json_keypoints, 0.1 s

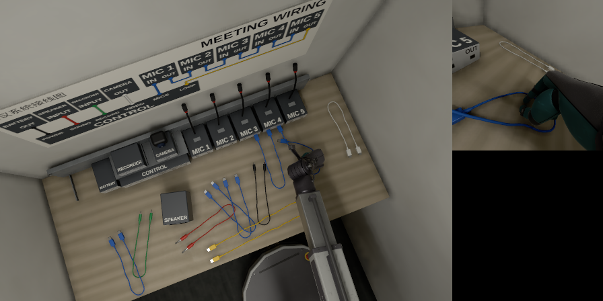R 690 -273 21, 21 -1 -98, -8 -100 0, 0, tips 15 37 122, 16 58 122, 6 36 86, -9 31 78, -19 32 70. Base. Camera 626 146 1404, 17 -7 -98, -42 -91 0
{"arm": {"points": [665.4, -271.3, 137.9, 691.1, -262.7, 20.6, 689.5, -282.7, 20.5], "thumb": [15.2, 37.1, 121.8], "index": [16.3, 58.3, 121.5], "middle": [6.5, 36.3, 86.4], "ring": [-8.8, 31.2, 78.2], "little": [-18.5, 31.8, 70.3]}, "base": [0.0, 0.0, 0.000]}

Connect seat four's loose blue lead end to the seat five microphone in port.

{"arm": {"points": [665.9, -271.5, 133.1, 691.5, -263.0, 15.7, 689.9, -282.9, 15.6], "thumb": [14.4, 36.5, 122.4], "index": [16.0, 58.1, 121.5], "middle": [6.7, 35.5, 86.1], "ring": [-8.9, 31.1, 78.0], "little": [-17.8, 32.0, 70.7]}, "base": [0.2, 0.0, 0.000]}
